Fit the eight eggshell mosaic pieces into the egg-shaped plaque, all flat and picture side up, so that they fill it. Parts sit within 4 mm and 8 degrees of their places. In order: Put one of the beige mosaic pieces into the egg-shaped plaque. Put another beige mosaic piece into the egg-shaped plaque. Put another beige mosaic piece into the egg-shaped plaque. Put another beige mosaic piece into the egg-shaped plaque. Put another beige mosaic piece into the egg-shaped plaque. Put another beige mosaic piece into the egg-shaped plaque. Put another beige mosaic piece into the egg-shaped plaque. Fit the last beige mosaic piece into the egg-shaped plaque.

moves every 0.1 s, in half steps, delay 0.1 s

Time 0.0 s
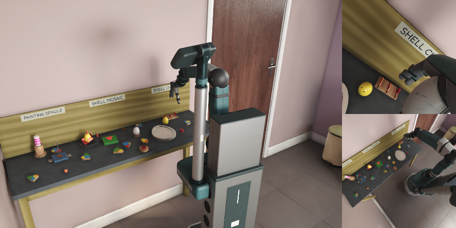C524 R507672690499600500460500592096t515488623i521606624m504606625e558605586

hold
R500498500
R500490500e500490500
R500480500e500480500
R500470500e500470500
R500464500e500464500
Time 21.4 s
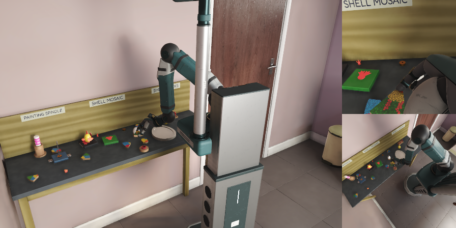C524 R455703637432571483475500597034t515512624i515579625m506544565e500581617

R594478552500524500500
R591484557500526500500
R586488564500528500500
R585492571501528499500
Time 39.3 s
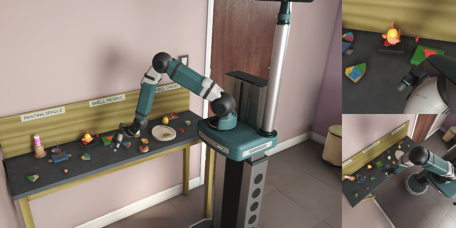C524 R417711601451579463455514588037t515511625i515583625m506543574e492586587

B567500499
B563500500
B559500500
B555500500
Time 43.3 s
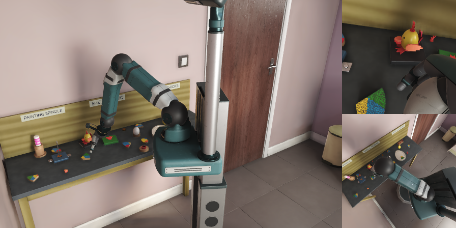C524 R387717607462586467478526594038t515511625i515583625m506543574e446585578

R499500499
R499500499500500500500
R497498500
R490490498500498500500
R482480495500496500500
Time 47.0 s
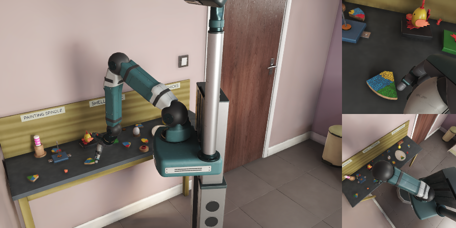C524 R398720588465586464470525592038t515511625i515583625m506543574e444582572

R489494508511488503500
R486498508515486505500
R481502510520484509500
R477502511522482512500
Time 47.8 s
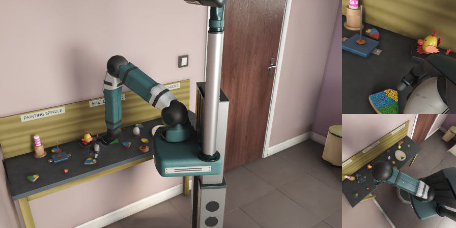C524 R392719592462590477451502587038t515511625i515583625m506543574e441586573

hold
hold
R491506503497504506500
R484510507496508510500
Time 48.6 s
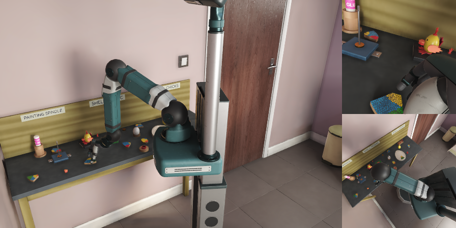C524 R389722593457587478454500589038t515511625i515583625m506543574e439591574

R500514500
hold
hold
hold
hold
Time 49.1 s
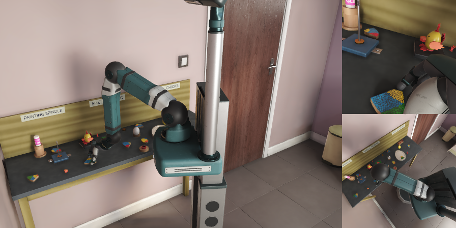C524 R389725593457587478454500589038t515511625i515583625m506543574e438593575

Rt500505500i500495500
hold
Ri500495500
Rt500504500i500495500
Ri500495500
Rt500501500i500499500
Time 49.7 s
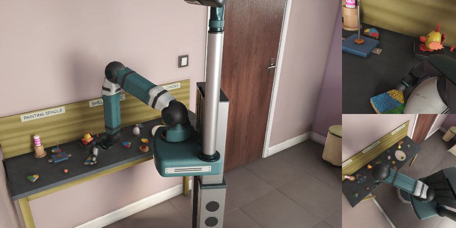C524 R389725593457587478454500589030t515515625i515577625m506543574e438593575

Rt500504499i500495499m500500499
Rt501506499i501494499m500500497
Rt500507499i501493499
Rm500500497
Rt500507499m500500497
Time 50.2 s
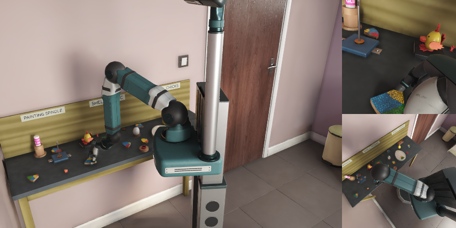C524 R389725593457587478454500589029t515516624i515576625m506543571e438593575

Rm500500497
Rm500500497
R500498500
R503488500m500500497
R504478502500502500500
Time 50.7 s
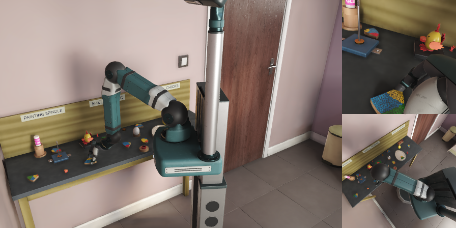C524 R389725593457587478454500589029t515516624i515576625m506544567e438593575

R507476504
R511482509500502500500
R519488515500504500500
R528490520500508500500
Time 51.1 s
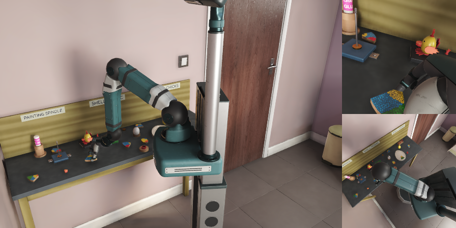C524 R390720594456587478455500589029t515516624i515576625m506544565e441589575

R546488534500512500500
R564486544500516500500
R578484553501520499500
R584482558501522499500
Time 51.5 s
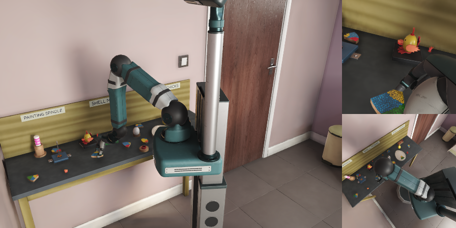C524 R400718601455587482463500593029t515516624i515576625m506544565e446586579

R585486560500522497500
R585488563500524497500
R586492561501524499500
R586494561501524499500
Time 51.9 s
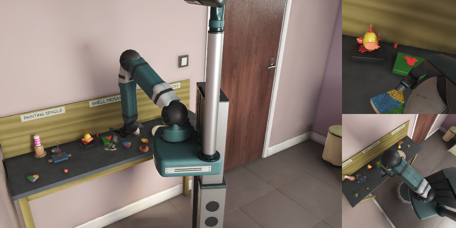C524 R417714615453588490479500598029t515516624i515576625m506544565e456582587

R588496563500526497500
R589498561499526499500
R588500560501526499500
R588502563501524499500
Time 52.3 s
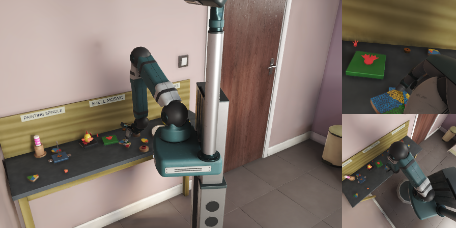C524 R435713628453588499498500600029t515516624i515576625m506544565e467581595

R588502563500524497500
R589500561500524497500
R588498560500524497500t501507500m500501499
R586500558500522497500
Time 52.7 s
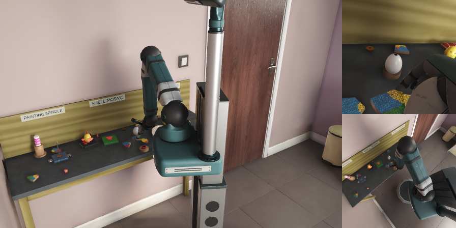C524 R453714642454589507516500599029t515516624i515576625m506544565e479581602

R582500557501520499500
R581500555501520499500
R577498551499518499500
R570498547499516499500
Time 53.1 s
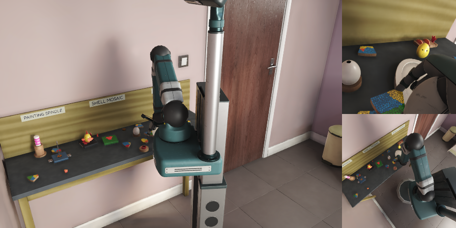C524 R470714655457589515531500595029t515516625i515576625m506545564e490582606

R556500538501512499500
R542502526501508499500
R528504518500506500500
R520508512500504500500
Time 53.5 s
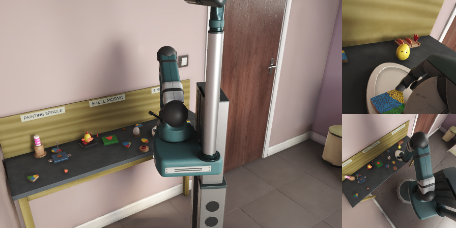C524 R481714664459589518540500592029t516516625i515576625m506545564e497582607

R511514506
R506518503
hold
R501504499500500500500
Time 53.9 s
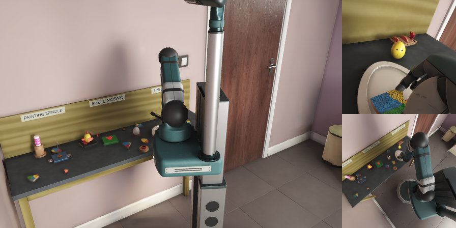C524 R484716666459589519542500591029t516516625i515576625m506545564e498585609

hold
R500500500
hold
R500502500
R499506499499498499500
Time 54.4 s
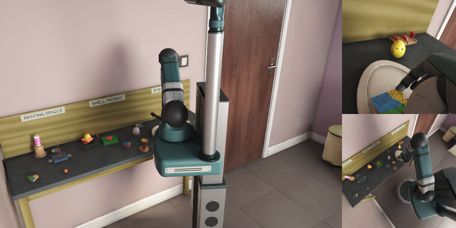C524 R484717666459589519542500591029t516516625i515576625m506545564e498586609

R499510499
R500512500
R500510500
R500508500
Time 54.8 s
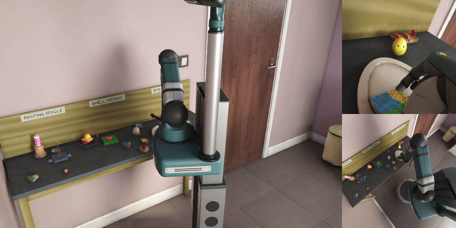C524 R484719666460590518541500591029t516516625i515576625m506545564e498587610

R502504496
R503502494
hold
R501502499
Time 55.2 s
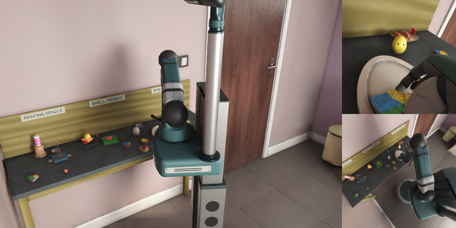C524 R484720665460590518541500591029t516516625i515576625m506545564e498588611

hold
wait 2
Rt501503500i500497500
Rt500501500i500499500
Rt500498500i500502500
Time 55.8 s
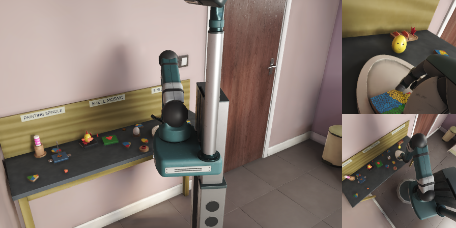C524 R484720665460590518541500591030t516516625i515576625m506545564e498588611

Rt500498500i500502500
hold
Rt500499500i500501500
Rm500499504
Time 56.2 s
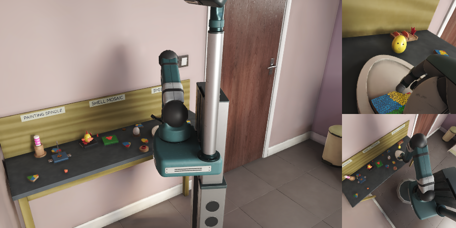C524 R484720665460590518541500591033t516514625i515578625m506545564e498588611

Rm500499507
Rm500499507
Rm500500506
hold
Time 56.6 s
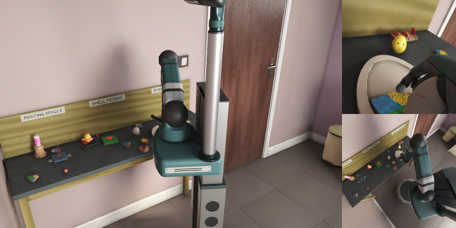C524 R484720665460590518541500591033t516514625i515579625m506543570e498588611

R500502500496502501500
R499504501487508507500
R497504500487508507500
R496502496493504504500
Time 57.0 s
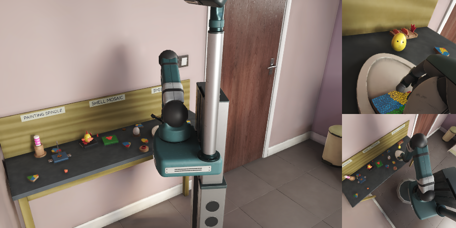C524 R484721665459590515544505590033t516514625i515579625m506543574e498588611

R496496496
R499490499
R500484500
R500478500
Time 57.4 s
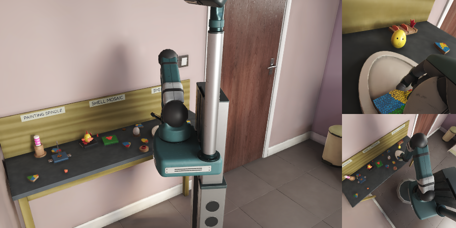C524 R484720664457589513545508589033t516514625i515580625m506543574e498586610

R494476497499498499500
R487482493499494499500
R479486487497492497500
R469488480496488496500
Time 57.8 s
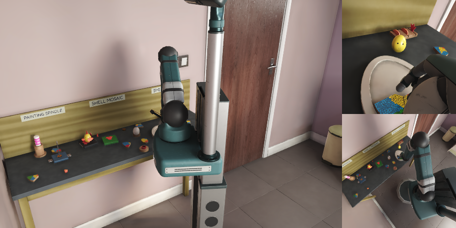C524 R482716664458590512544508590033t516514625i515579625m506543574e497582607

R455486471496480493500
R436482459495474491500
R426480452493468490500
R423480449495466489500
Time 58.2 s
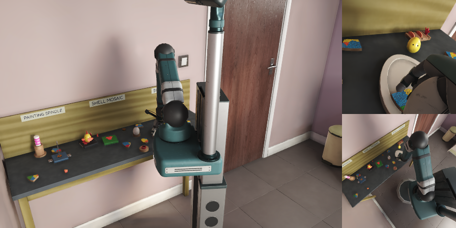C524 R473713657461592504531509594033t516514625i515579625m506543574e492578603

R422480450495464489500
R423480452495464489500
R423480452496464490500
R426480452497466489500
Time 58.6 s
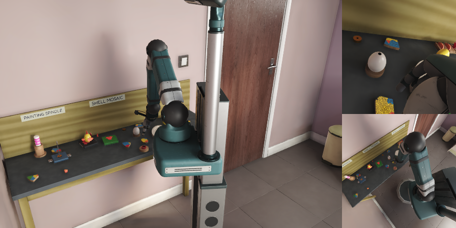C524 R458709645471595491507511599033t516514625i515579625m506543574e484572596

R427482453497464489500
R429486455497464489500
R430488456499464490500
R432490455500466492500
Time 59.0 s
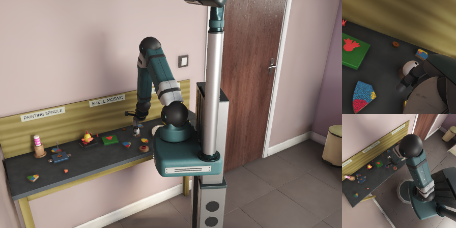C524 R444705635483597484481513597033t516514625i515579625m506543574e477568589

R434492455502466490500
R436494456502464490500
R436498456502464490500
R436500456502464490500
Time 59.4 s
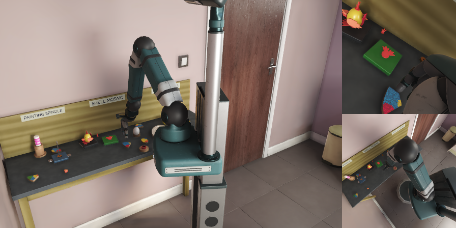C524 R431703625495598482457514589033t516514625i515579625m506543574e470567583

R436498456503464492500
R437498455504464493500
R439500456504464493500
R439500456504464493500
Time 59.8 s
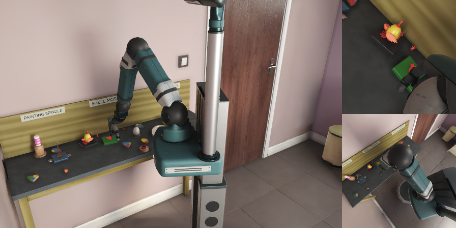C524 R419703616507599485436516575033t516514625i515579625m506543574e464567578

R439500456504464493500
R440500455506464492500
R440500455507464493500
R442500453506464494500
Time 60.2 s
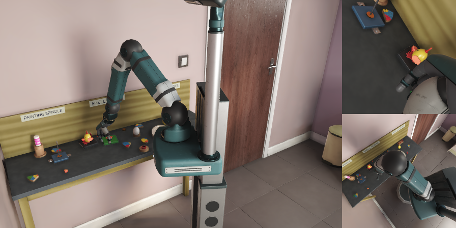C524 R407703607516598493419518555033t516514625i515579625m506543574e457569573

R443500455507466496500
R440500455507466496500
R442500453509464495500
R442500453509464495500
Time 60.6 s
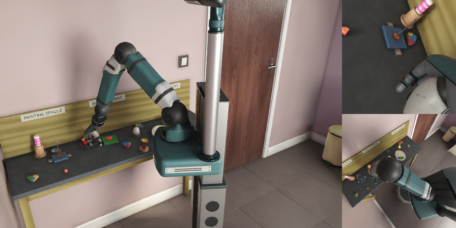C524 R395703598521598503408519533033t516514625i515579625m506543574e451571567

R440500452509464497500
R440502452509464497500
R439502451510464499500
R439504451510466499500
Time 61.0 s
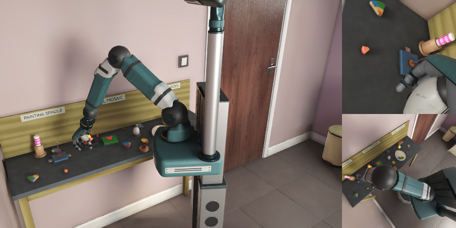C524 R383703589522596516402521508033t516514625i515579625m506543574e446573562

R437508449510466499500
R436510448511464500500
R436514448511464500500
R435518446511466500500
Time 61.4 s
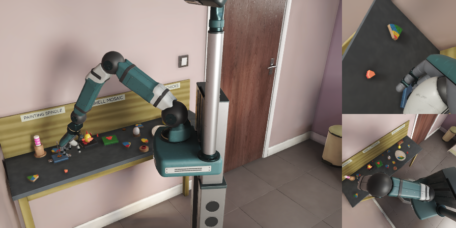C524 R369705578516594529404522484033t516514625i515579625m506543574e440578556

R432522446513466502500
R430526445511466503500
R432526443511468503500
R433526445513468505500
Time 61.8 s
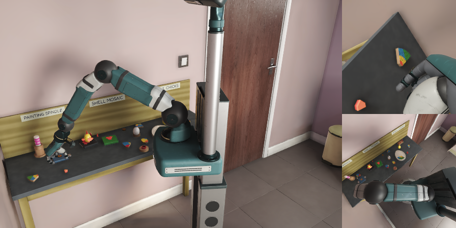C524 R355709567507591540411524461033t516514625i515579625m506543574e432587550

R433526445511468506500
R433528445511472506500
R440524452510476504500
R454518464507482504500
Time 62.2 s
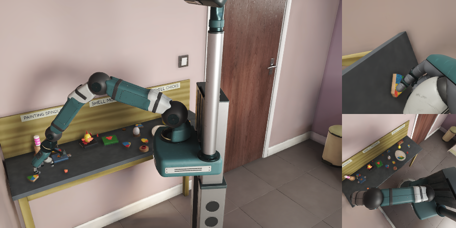C524 R340715556494587548421525444033t516514625i515579625m506543574e426598543

R471510475504488504500
R489504488
hold
hold
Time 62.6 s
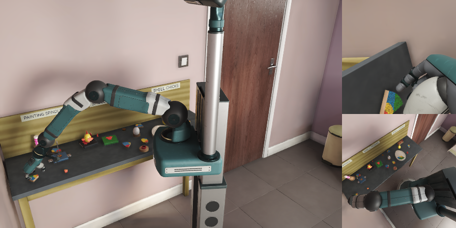C524 R333717550487585551426526438033t516514625i515579625m506543574e424605541

R501500499500500500500
R500508500t500497500i500503500
R501520501
R501526504
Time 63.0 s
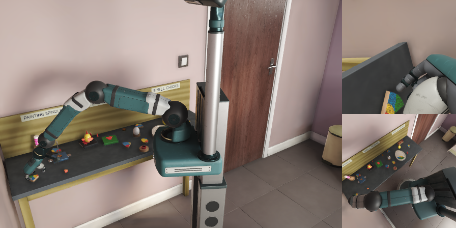C524 R333719550487585551426526438035t516512625i515581625m506543574e424605540

R500522503
R503514506
R507504510500502500500
R511500517500504500500
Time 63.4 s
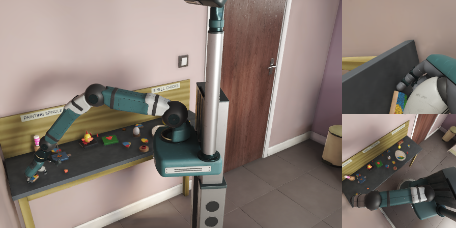C524 R333723551487585551426526438037t515511625i515582625m506543574e423608541

R518500524500504500500
R522500529500504500500
R521500530500506500500
R516500534500506500500
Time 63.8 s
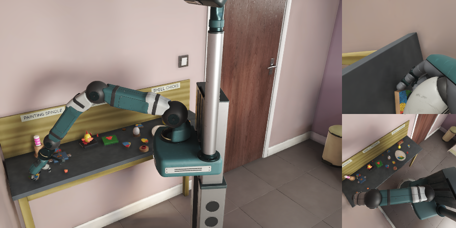C524 R337723556489585551424526440037t515511625i515582625m506543574e424606543

R512500538500506500500
R506500535500506500500
R504500533500506500500
R502494523
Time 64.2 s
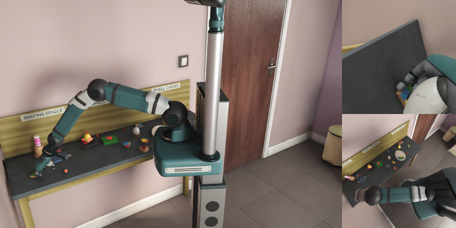C524 R339723564491585552421526444037t515511625i515582625m506543574e424605547

R503484509
R503478500
R500476497
R493476498
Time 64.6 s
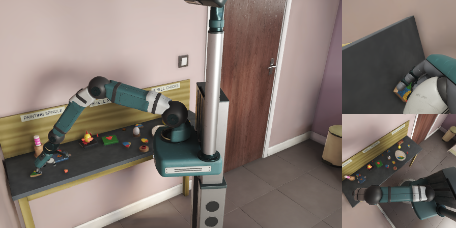C524 R340719566491585552421526445037t515511625i515582625m506543574e425603548

R487476498
R480480500
R475484499
R472492499500498500500
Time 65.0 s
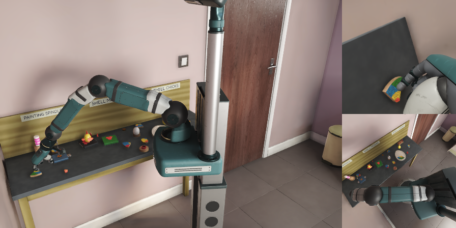C524 R336715565492585552421526445037t515511625i515582625m506543574e426601548

R469502499
R469514499
R475520499
R483516500
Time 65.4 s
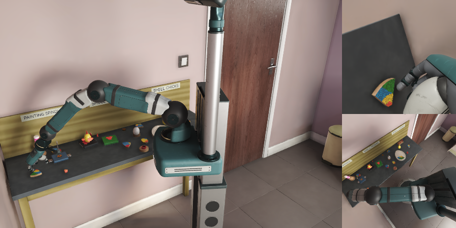C524 R330716565491585552421526444037t515511625i515582625m506543574e424607547

R492508500
hold
hold
hold
R487502498
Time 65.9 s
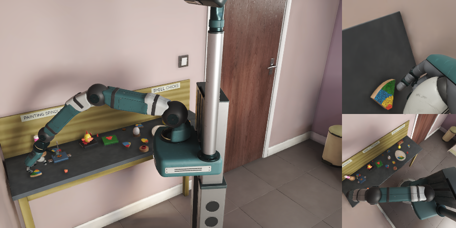C524 R328718565491585552421526444037t515511625i515582625m506543574e423611547

R476506498500498500500
R479510498
R489512500
R497516500
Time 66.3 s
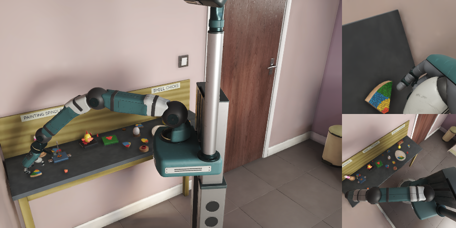C524 R325719565491585552422526443037t515511625i515582625m506543574e422615547

R500518500
R503516500
R509510497
R517502492
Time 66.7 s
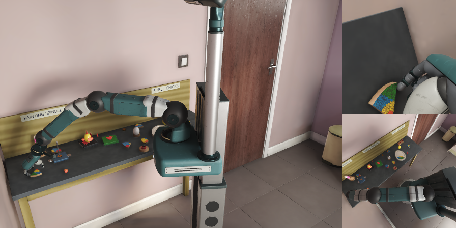C524 R324722565491585552422526443037t515511625i515582625m506543574e422618547

R526500486
R531500487500498500500
R534500489
R537500492
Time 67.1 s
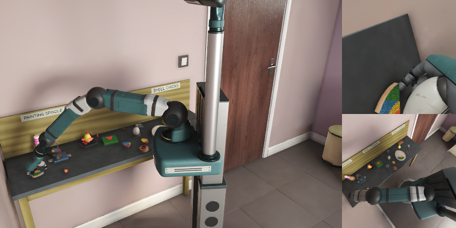C524 R329723562490585551422526443037t515511625i515582625m506543574e422613546

R537500495
R537500501
R537500509499502499500
R535500513499504499500
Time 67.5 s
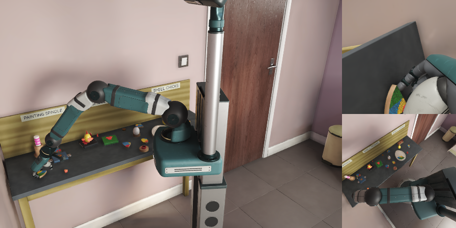C524 R337723562490585552422526443037t515511625i515582625m506543574e424606546

R534500518500504500500
R532500522500504500500
R529500525500504500500
R521498522500504500500
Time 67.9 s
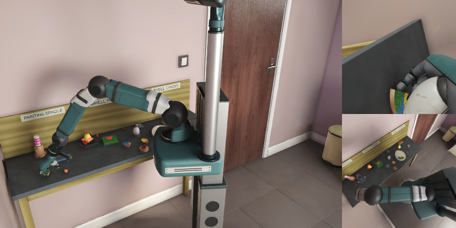C524 R345723565492585552421526445037t515511625i515582625m506543574e426601548

R514496517499504499500
R507488507
R501480499500500500500
R497476497500502503500
